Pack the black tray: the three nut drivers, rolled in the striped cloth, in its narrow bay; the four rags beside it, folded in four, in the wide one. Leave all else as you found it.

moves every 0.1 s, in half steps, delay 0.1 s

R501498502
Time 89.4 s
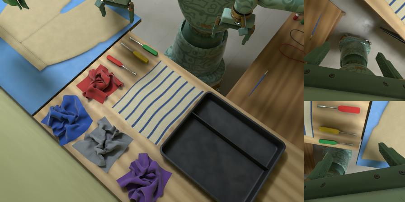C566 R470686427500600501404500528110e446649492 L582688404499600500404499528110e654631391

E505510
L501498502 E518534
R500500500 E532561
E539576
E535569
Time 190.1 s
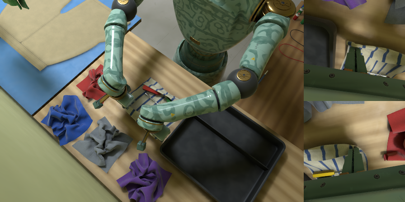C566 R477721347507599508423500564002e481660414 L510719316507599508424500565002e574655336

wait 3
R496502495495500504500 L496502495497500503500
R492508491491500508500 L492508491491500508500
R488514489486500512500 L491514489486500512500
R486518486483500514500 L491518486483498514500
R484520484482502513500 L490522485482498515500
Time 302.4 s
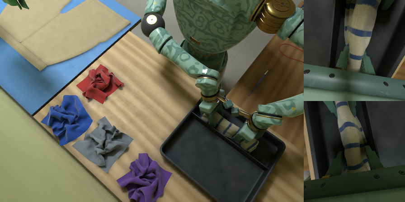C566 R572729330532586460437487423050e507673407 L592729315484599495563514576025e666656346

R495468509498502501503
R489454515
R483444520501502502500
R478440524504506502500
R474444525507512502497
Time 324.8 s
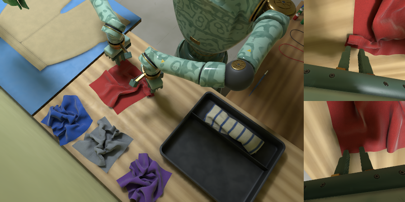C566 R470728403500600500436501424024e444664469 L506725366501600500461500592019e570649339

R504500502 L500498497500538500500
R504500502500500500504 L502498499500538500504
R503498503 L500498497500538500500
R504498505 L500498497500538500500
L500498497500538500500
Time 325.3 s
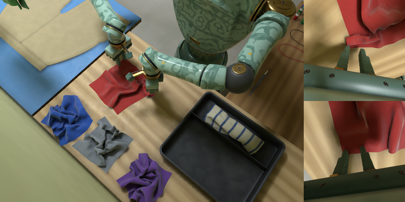C566 R471728403500600500436501424028e444664469 L506724366500600500497500600023e571652338

R504500502500500500503 L502498496500538500503
L500498497502538499500
L500498497500538500500
R501500502 L500498497500536500500
R503500503500500500504 L500498497500536500504
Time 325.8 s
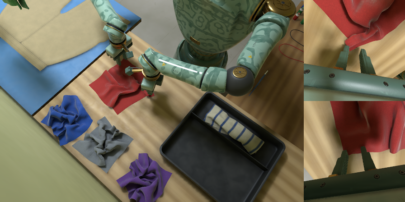C566 R471729403500600500436501423031e444664469 L506724364500600500534500594026e572655337

R503500503 L500498497500538500500
L500500497500538500500
R503500500 L500500494500538500500
R503502500500500500503 L500498494500538500504
L500498497500538500500
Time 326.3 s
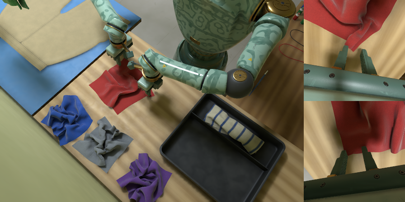C566 R472729404501600500436501424035e444664469 L506724363500600500565500576030e572658337

R501500502 L500498497500538500500
R501500502 L500500497500534500500
L500500497500532500500
L500498497500524500500
R500500500500500500503 L500498500500516500503
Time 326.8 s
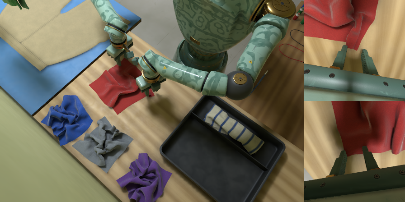C566 R472729404501600500436501423038e444665469 L506724362500600500587500549034e573660337

L501500502
R501500502
hold
hold
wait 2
L497498503
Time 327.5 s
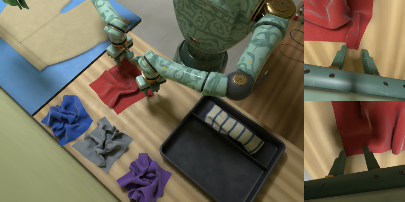C566 R472729404501600500436501423041e444665469 L506724362500600500591500542037e573661337

L493500504500500500497
L488500505
L485502507
L485506507
L487508506
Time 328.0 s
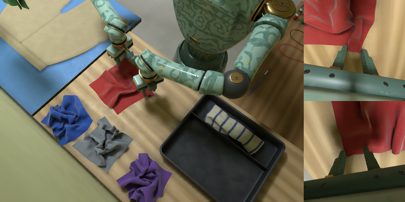C566 R472729404501600500436501424041e444665469 L502725363500600500591500542034e570662339

L493512504
L498514501
L500516500
L501514502
L501510502
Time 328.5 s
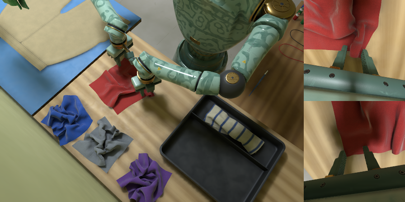C566 R472729404501600500436501423041e444665469 L501729364500600500590500543034e569664340

L500506500
hold
L501500502
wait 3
L500500500
L500502500
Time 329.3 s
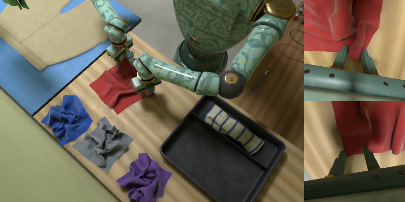C566 R472729404501600500436501423041e444665469 L501730364500600500591500543034e569665340

L501502502
L501502502
L503504500
L503504500500502500509
L504504502
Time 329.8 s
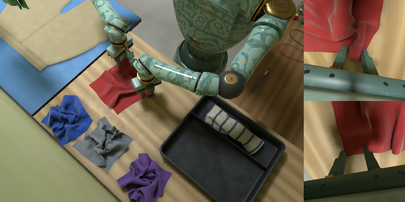C566 R472729404501600500436501423041e444665469 L501731364500600500591500543034e569666340

L509504505502500499518
L512504505
L512504505500500500509
L512502505
L512502505502500499510
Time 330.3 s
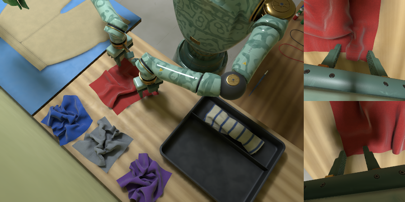C566 R472729404501600500436501423041e444665469 L504731365500600500591500542061e571666339

L512504505
L511504507499500498509
L511502507
L509502505502500499497
L508502504502500499490
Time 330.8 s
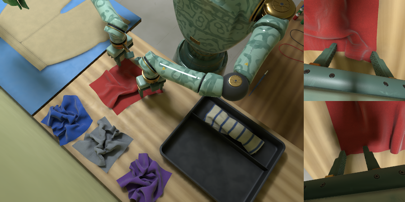C566 R472729404501600500436501423041e444665469 L506731366500600499591500542081e572665338

L504502502502500499505
L503502500500500500509
hold
hold
hold
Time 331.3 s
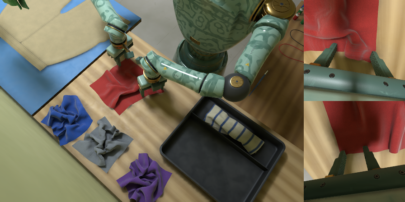C566 R472729404501600500436501423041e444665469 L507731366500600500591500542080e573665337

hold
L501498502
R501498502 L501492502500500497497
R504496502 L501484502502502499496
R504496502498500501500 L501478502500504500492
R507498502 L504480502500506500500
R508500504 L508486504500508500484
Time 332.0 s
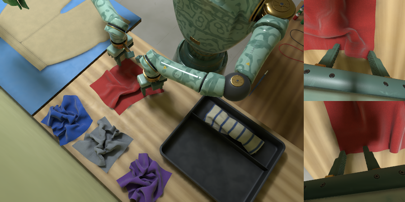C566 R473729404500600500436500424041e444665469 L507728366500600500591500540068e573663337

R509500505 L515492506500510500500
R509502505 L518498509502510499486
R505504503 L516504507502510499500
R504506502 L512510505500510500500
R504506502 L507514502
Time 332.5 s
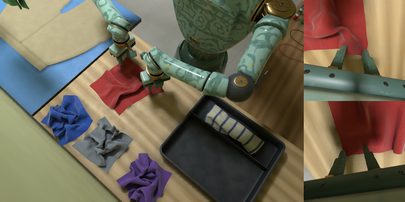C566 R475730405500600500436500424041e444665469 L511727368501600501595499531038e575663336

R503504500 L504516502
R500504500 L501512502
L500508500
hold
L501500502
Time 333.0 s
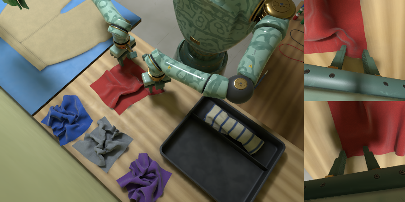C566 R475731405500600500436500423041e444666469 L511730368501600500595499530038e575665336

hold
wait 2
R501502502 L500502500
R501504502 L500504500
R500506500 L501504502
R500506500 L501504502
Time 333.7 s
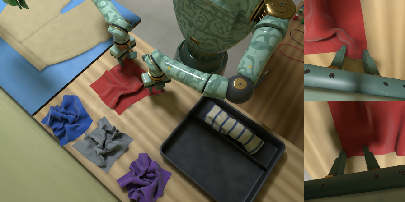C566 R475732405500600500436500423041e444666469 L511731368501600500595499530038e575666336

R503506500 L501506502
R501506502500500500496 L501506502502500499496
L501504502
R500506500500500500497
hold
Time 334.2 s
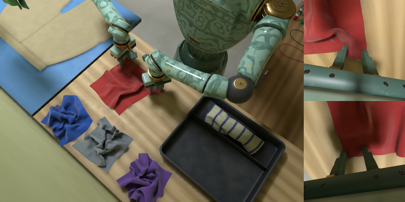C566 R475732405500600500436500423035e444667469 L511731368500600500595500530034e575666336

L501506502
hold
hold
L501504502
R500504500
hold
hold
R500506500
L501506502
hold
hold
hold
R500504500 L501504502
hold
R500506500
L501506502
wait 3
L501504502
R500504500
hold
R500506500 L501506502
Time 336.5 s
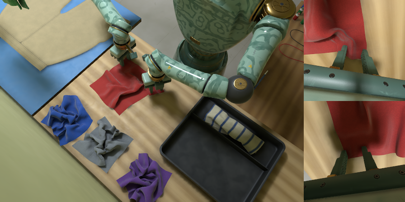C566 R475732405500600500436500423035e444667469 L511731368500600500595500530034e575666336

hold
hold
hold
hold
L501504502
hold
hold
R500504500 L501506502
hold
R500506500
hold
hold
hold
L501504502
hold
L501506502
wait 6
L501504502
R500504500500500500497 L501504502500502497496
L501506502
R501506502
L501506502502500499497
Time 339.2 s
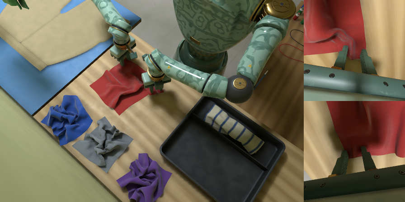C566 R475732405500600500436500423032e444667469 L511731368501600500596499529031e575666336

hold
hold
R501506502500500500496 L503504500502500499497
hold
L501506502
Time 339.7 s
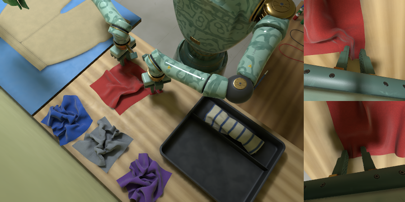C566 R475732405499600500436499423028e444667469 L511731368501600500596499529025e575666336

R500506500499500498497
hold
hold
R500506500500500500497 L503506500500500500497
hold
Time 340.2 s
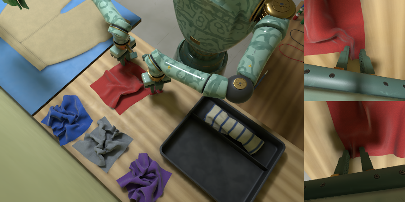C566 R475732405500600499436500423022e444667470 L511731368500600500596500529024e575666336

hold
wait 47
R500504500500500500496 L501504502500500497496
hold
R501506502 L503506500
hold
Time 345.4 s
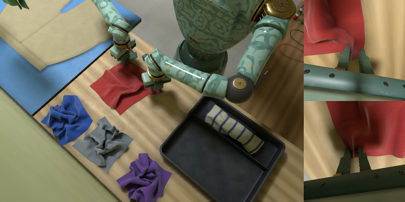C566 R475732405500600499436499423018e444667469 L511731368501600500596500529022e575666336

hold
L503504500502500499497
hold
L500506500
hold
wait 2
